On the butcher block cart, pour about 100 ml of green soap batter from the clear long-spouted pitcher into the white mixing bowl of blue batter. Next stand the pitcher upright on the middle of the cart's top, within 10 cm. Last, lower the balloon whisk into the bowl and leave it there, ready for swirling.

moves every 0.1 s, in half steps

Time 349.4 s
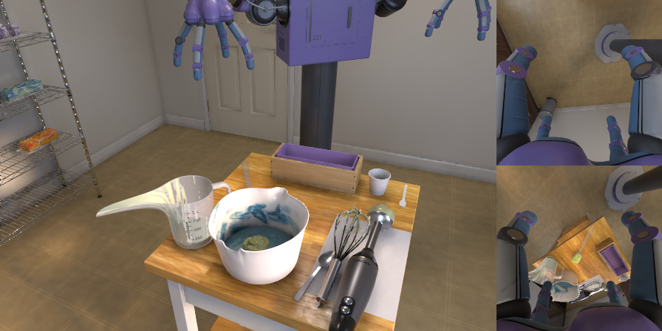C531 R469571514500600500596500472195t500390679i609500679m500609679r391500679 L674571587500600500402500478196t500610679i610500679m500390679r390500679

Rt500501500i499500500m500499500r501500500
R494496494t500512500i488500500m500488500r512500500
R487490483499498496500
R475484463498498493500t500510499i489500499m500489499r511500499
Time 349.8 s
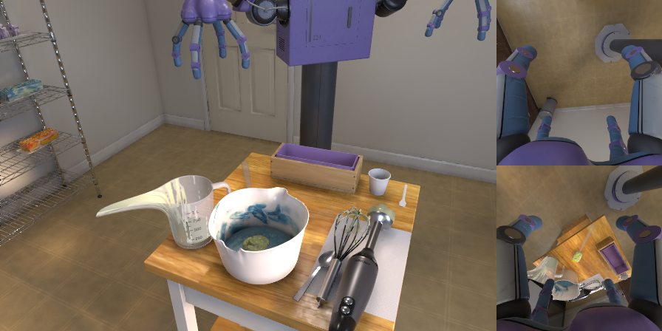C531 R468569511502600500596498473177t500402679i598500679m500598679r402500679 L674571587500600500402500478196t500610679i610500679m500390679r390500679

R461476443498496489500t500506499i490500499m500490499r510500499
R453474424495496485500t500505500i489500500m500489500r511500500
R450474408490496481500t500506500i495500500m500495500r505500500
R453480400486496480500t500507500i494500500m500494500r505500500
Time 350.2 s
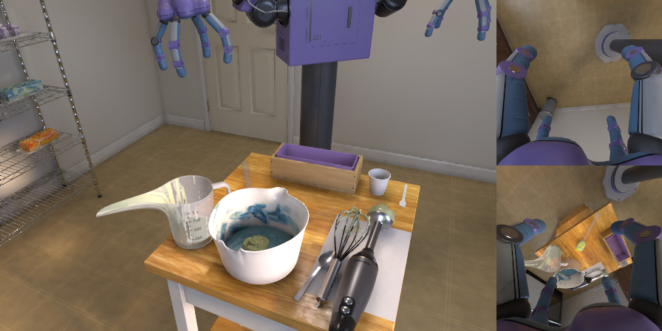C531 R460565497512599497596487476161t500408679i588500679m500588679r412500679 L674571587500600500402500478196t500610679i610500679m500390679r390500679

R459486396483496481500i499500500m500499500r501500500
R465498392478498479500t500505502i483500501m500483501r517500501
R469506391474502478500t500502500i498500500m500498500r502500500
R467516397470504476500t500505500i491500500m500491500r509500500
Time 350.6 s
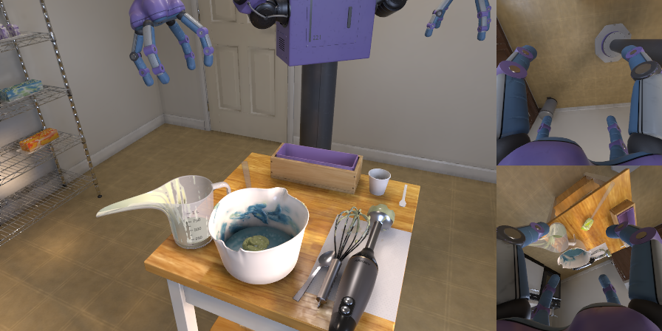C531 R452563474528595484593469481145t500414680i579500679m500579679r421500679 L674571587500600500402500478196t500610679i610500679m500390679r390500679

R468522401468504478500t500501499i506500499m500506499r494500499
R470528413465504479500
R470532425463506478500i506500500m500506500r494500500
R469534438463508478500t500499500
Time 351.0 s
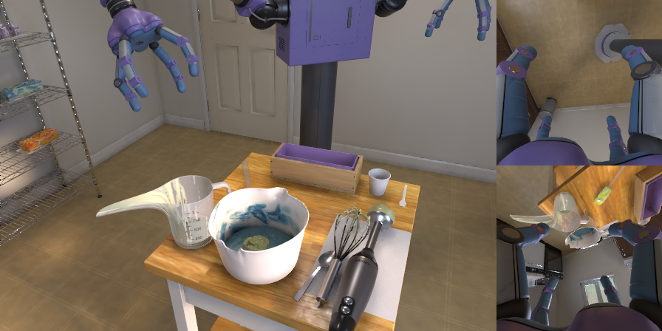C531 R446569453543581459585449489149t500415679i584500679m500584679r416500679 L674571587500600500402500478196t500610679i610500679m500390679r390500679

R472536447465510479500
R475536457464510481500
R476538466464512483500
R476538472464516483500
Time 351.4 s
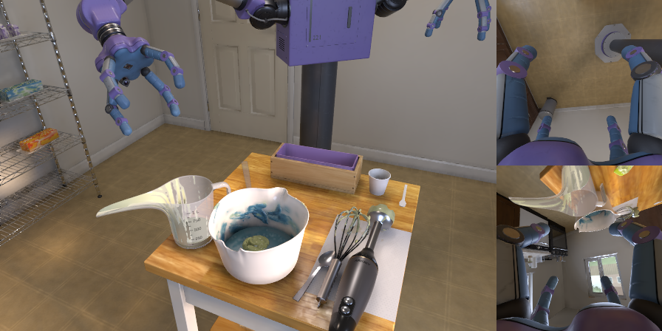C531 R441575444548564441578438497150t500415679i585500679m500585679r415500679 L674571587500600500402500478196t500610679i610500679m500390679r390500679

R478538477466518483500
R479534482467520486500
R479532486467522486500
R479530488468524488500
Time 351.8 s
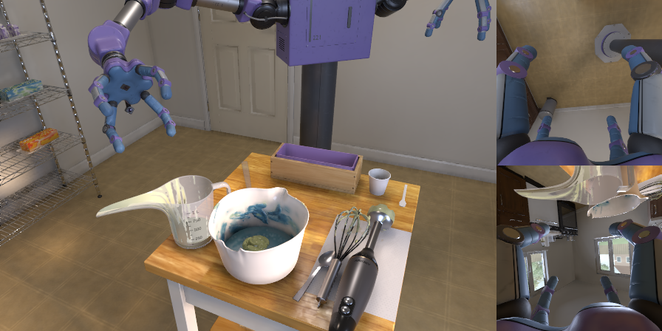C531 R436581439544543421572430503150t500415679i585500679m500585679r415500679 L674571587500600500402500478196t500610679i610500679m500390679r390500679

R481528489472528490500
R487526489474530490500
R494526487474532489500
R503524486478532490500
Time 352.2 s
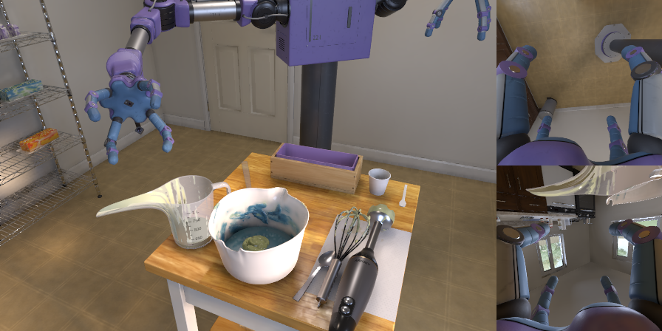C531 R431587435525522406567426501150t500415679i585500679m500585679r415500679 L674571587500600500402500478196t500610679i610500679m500390679r390500679

R509524488483534489500
R516524491487536489500
R519526494490538488500
R522522499493538489500
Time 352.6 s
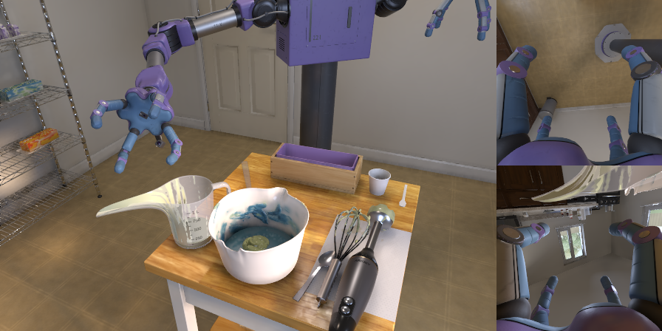C531 R432591434504513401561421492150t500415679i585500679m500585679r415500679 L674571587500600500402500478196t500610679i610500679m500390679r390500679

R519520505496538488500
R516514510498538487500
R512510513501538485500
R512504515505536485500
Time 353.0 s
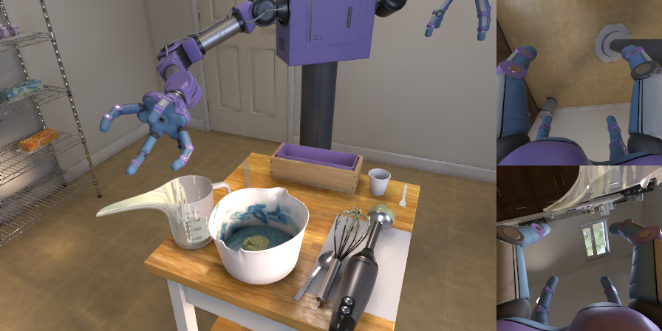C531 R435594436475514404547416475150t500415679i585500679m500585679r415500679 L674571587500600500402500478196t500610679i610500679m500390679r390500679

R511500517512534485500
R514496516519530483500
R516496514523526483500
R520494509530520483500
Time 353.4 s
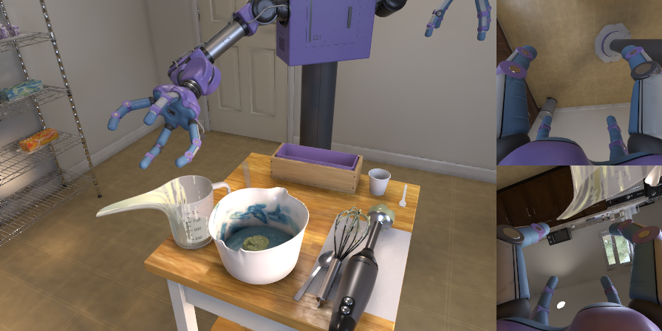C531 R437595440459531414530416455150t500415679i585500679m500585679r415500679 L674571587500600500402500478196t500610679i610500679m500390679r390500679

R522494504534514483500
R522496497534508483500
R520498492535504481500
R517502487535504481500
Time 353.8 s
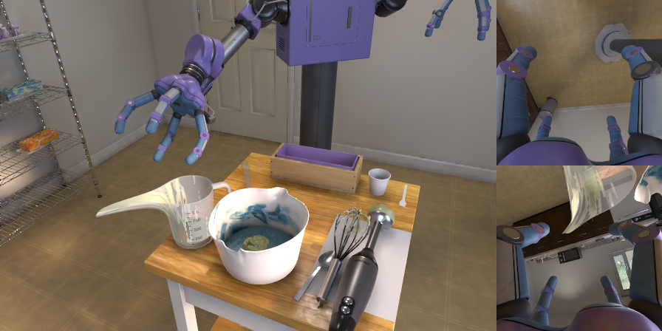C531 R441595440461554426518425436150t500415679i585500679m500585679r415500679 L674571587500600500402500478196t500610679i610500679m500390679r390500679

R517504483535504481500
R519510482535504481500
R520512480533502478500
R523518478533502478500
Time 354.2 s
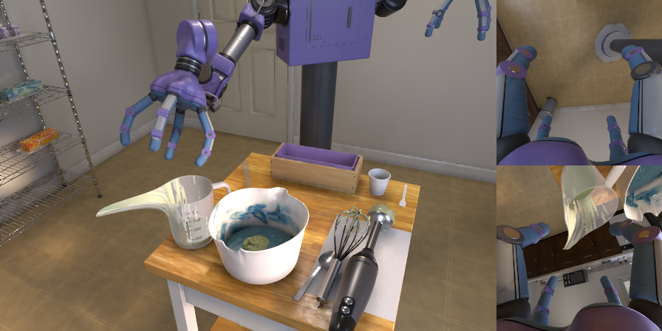C531 R445598437470576442507442419150t500415679i585500679m500585679r415500679 L674571587500600500402500478196t500610679i610500679m500390679r390500679

R527522478533502480500
R531528479533502480500
R530534483533502480500
R523534489528502482500
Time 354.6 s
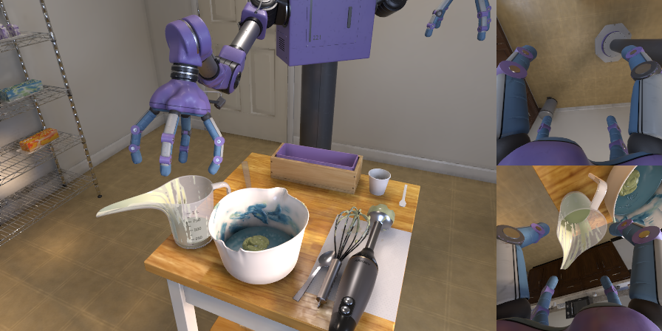C531 R453605433484593466498465406150t500415679i585500679m500585679r415500679 L674571587500600500402500478196t500610679i610500679m500390679r390500679

R517530493520502486500
R511524498512502490500
R507518498507502492500
R503512499
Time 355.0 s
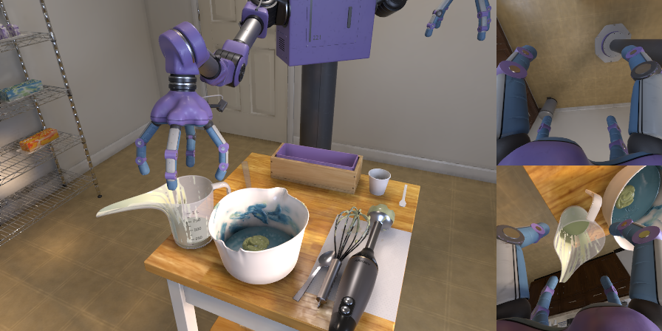C531 R455610433491596474494474404150t500415679i585500679m500585679r415500679 L674571587500600500402500478196t500610679i610500679m500390679r390500679

hold
R500500500502500501500
hold
R500500500500500500500
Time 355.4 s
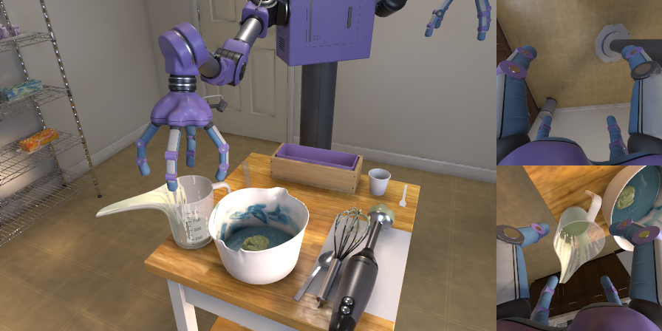C531 R455610432491596475494475403150t500415679i585500679m500585679r415500679 L674571587500600500402500478196t500610679i610500679m500390679r390500679

hold
hold
R500510500
R500528500
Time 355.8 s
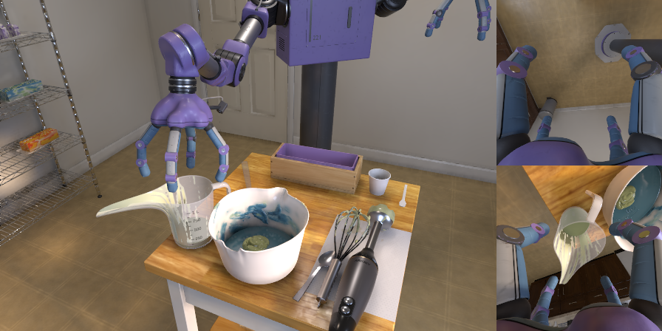C531 R455611433491596475494474404150t500415679i585500679m500585679r415500679 L674571587500600500402500478196t500610679i610500679m500390679r390500679

R498542499
R498548499
R497548501
R500548500
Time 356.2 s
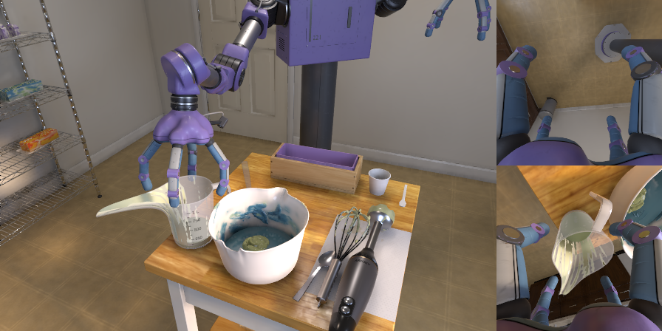C531 R455622433491596475494474403150t500415679i585500679m500585679r415500679 L674571587500600500402500478196t500610679i610500679m500390679r390500679

R500546500
R502546501
R499542502
R500534500
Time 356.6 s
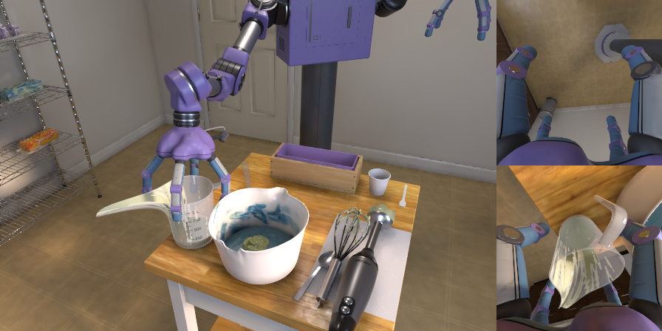C531 R455631433491596475494475403150t500415679i585500679m500585679r415500679 L674571587500600500402500478196t500610679i610500679m500390679r390500679

R500520500
R500510500
hold
Rt500503500i499500500m500499500r501500500
Rt500507500i495500500m500495500r505500500
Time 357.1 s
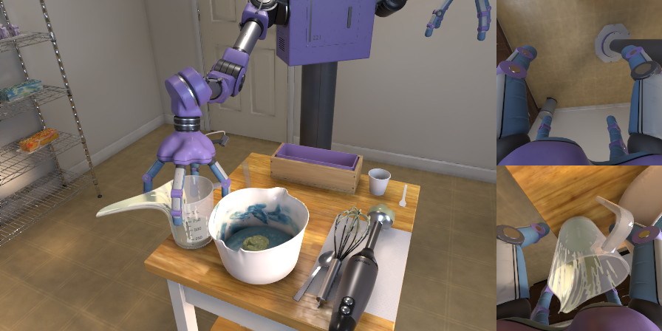C531 R455633433491596475494474403150t500415679i585500679m500585679r415500679 L674571587500600500402500478196t500610679i610500679m500390679r390500679

Rt500506500
Rt500503500i495500500m500495500r505500500
Ri495500500m500495500r505500500
Ri495500500m500495500r505500500
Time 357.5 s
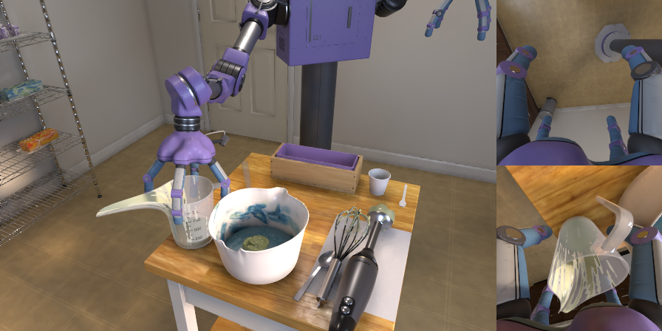C531 R455633433491596475494474403139t500421679i579500679m500579679r420500679 L674571587500600500402500478196t500610679i610500679m500390679r390500679

Rt500496500i495500500m500495500r505500500
Ri495500500m500495500r505500500
Rt500497500i495500500m500495500r505500500
Ri495500500m500495500r505500500
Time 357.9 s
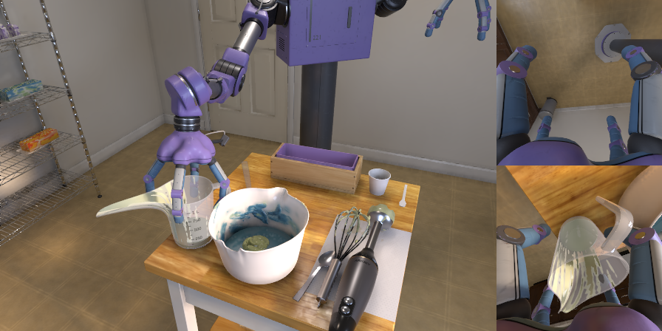C531 R455633433491596475494474403137t500417679i574500679m500573679r426500679 L674571587500600500402500478196t500610679i610500679m500390679r390500679

Ri495500500m500495500r505500500
Ri501500500m500499500r505500500
Ri501500500r505500500
Rm500501500r505500500
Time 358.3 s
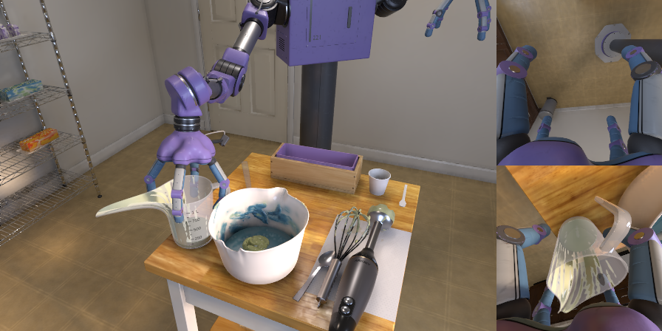C531 R455633433491596475494474403135t500417679i573500679m500572679r432500679 L674571587500600500402500478196t500610679i610500679m500390679r390500679

Rr505500500
Rr505500500
Rr505500500
Rr505500500
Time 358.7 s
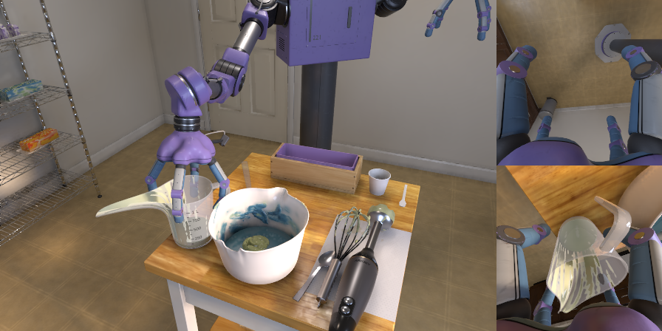C531 R455633433491596475494474403135t500417679i573500679m500572679r437500679 L674571587500600500402500478196t500610679i610500679m500390679r390500679

Rr505500500
Rr505500500
Rt500503500i499500500m500499500r501500500
Rt500508500i492500500m500492500r507500499
Rt500514499i483500498m500484498r515500496
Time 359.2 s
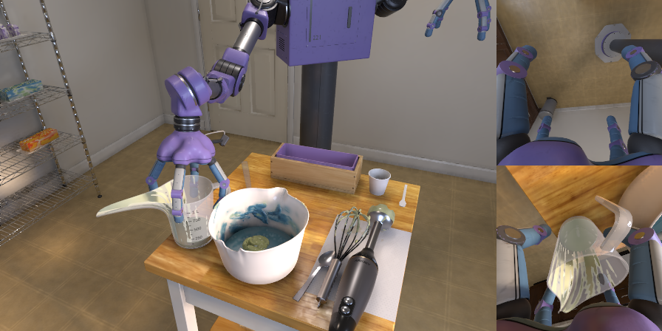C531 R455633433491596475494474403133t500419679i573500679m500572679r441500679 L674571587500600500402500478196t500610679i610500679m500390679r390500679

Rt500518499i475500496m500476496r523500494
Rm501478496
Rr522503494
Ri476504497
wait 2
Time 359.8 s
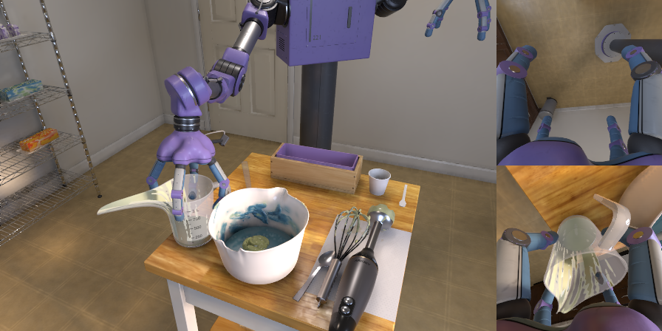C531 R455633433491596475494475403110t500435678i571496679m499565678r443496678 L674571587500600500402500478196t500610679i610500679m500390679r390500679

R500484500
R497464501501500498500
R492440505503502492500
R488424510505506487500
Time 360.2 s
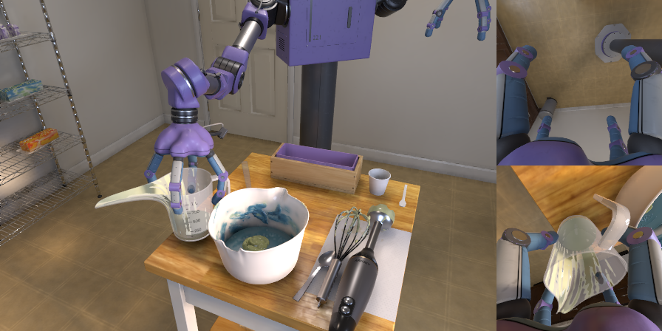C531 R455628433492597476494475403110t500435678i571496679m499564678r443496678 L674571587500600500402500478196t500610679i610500679m500390679r390500679

R490406511507510481500
R495396513510512478500
R513396511510516472500m500482497
R530406505509518469500
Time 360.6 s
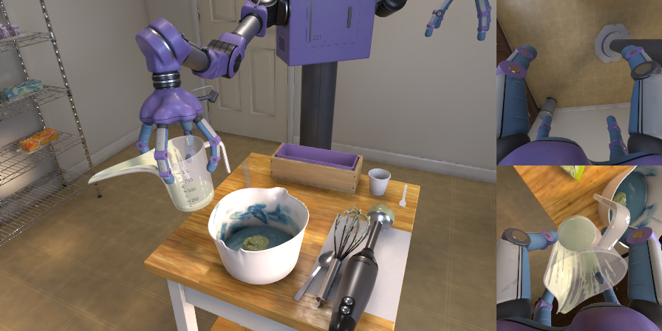C531 R454609436504598481483482403110t500435678i571496679m499564678r443496678 L674571587500600500402500478196t500610679i610500679m500390679r390500679

R549424494509520469500
R567442486507520469500m501482497
R581460481505520468500i476505496
R585470476503520467500
